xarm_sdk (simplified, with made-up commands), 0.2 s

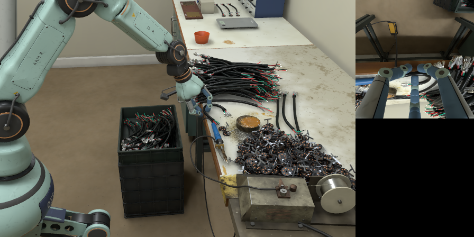R 542 214 768, 41 9 -91, 42 87 27, 17, tips 0 -15 147, 12 7 147, -17 10 149. Camera 380 -865 1411, 6 85 -53, 100 -8 -1
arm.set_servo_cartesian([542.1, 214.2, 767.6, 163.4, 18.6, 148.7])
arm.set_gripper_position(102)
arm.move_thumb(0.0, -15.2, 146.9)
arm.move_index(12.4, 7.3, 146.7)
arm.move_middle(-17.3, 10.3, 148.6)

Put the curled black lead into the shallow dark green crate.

arm.set_servo_cartesian([538.0, 214.6, 766.6, 163.6, 18.4, 148.8])
arm.set_gripper_position(41)
arm.move_thumb(0.0, -9.2, 144.9)
arm.move_index(7.4, 4.3, 143.7)
arm.move_middle(-8.3, 5.3, 143.6)
